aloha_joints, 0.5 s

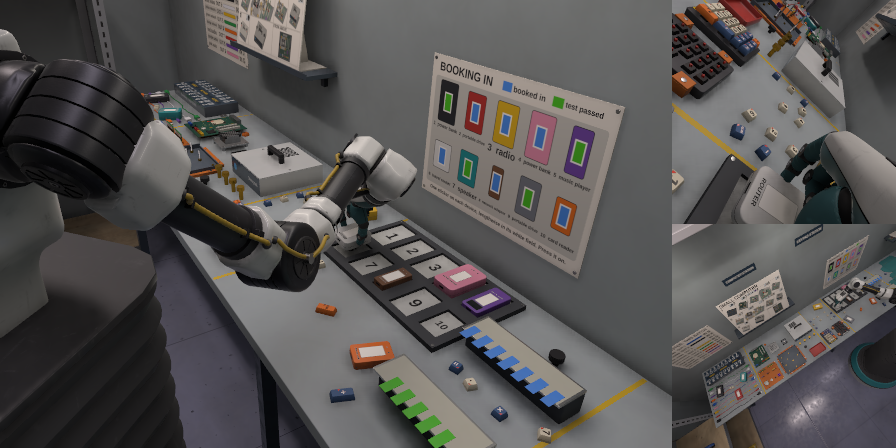R joints 38 14 66 46 -74 -59, 618 -260 51, 15 4 -99, 63 76 13, 32, tips 18 16 124, 17 80 125, 6 45 62, -10 43 56, -22 41 51. Torso joints 376. Base. Camera -349 -548 634, 83 28 -49, 33 -95 1
[0.655, 0.252, 1.157, 0.798, -1.289, -1.026, 0.33, 0.018, 0.016, 0.124, 0.017, 0.080, 0.125, 0.006, 0.045, 0.062, -0.010, 0.043, 0.056, -0.022, 0.041, 0.051, 0.376, 0.000, 0.000, 0.000]

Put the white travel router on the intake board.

[0.647, 0.249, 1.127, 0.807, -1.257, -1.053, 0.17, 0.022, 0.060, 0.108, 0.021, 0.034, 0.108, 0.006, 0.045, 0.062, -0.011, 0.043, 0.056, -0.021, 0.041, 0.051, 0.376, 0.000, 0.000, 0.000]
